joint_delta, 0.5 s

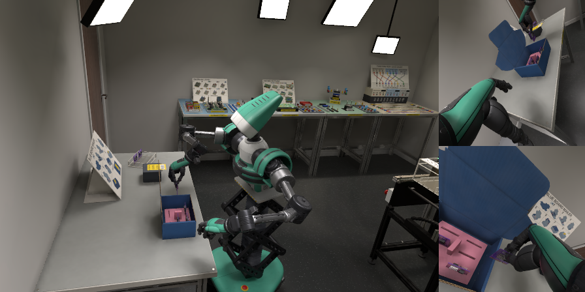R joints 101 26 -82 113 55 -105 97, 487 -21 1021, 6 -2 -100, 95 -30 7, 0, tips 15 39 124, 24 50 126, 6 52 125, -10 43 56, -22 42 51. L joints 57 77 -29 73 121 -87 -65, 491 458 1023, 9 -18 -98, -48 85 -20, 96, tips 15 12 123, 23 -106 124, 6 -106 125, -10 -40 66, -21 -39 60. Torso joints 228. Base. Camera 935 1327 1845, -42 -82 -40, -90 43 7

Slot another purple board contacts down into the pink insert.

R473355454365453533533500t503515494i499493498m499493497r500500500l500500500 L500501501502501500502500t500500500i500500500m500500500r500500500l501500500 B500500500
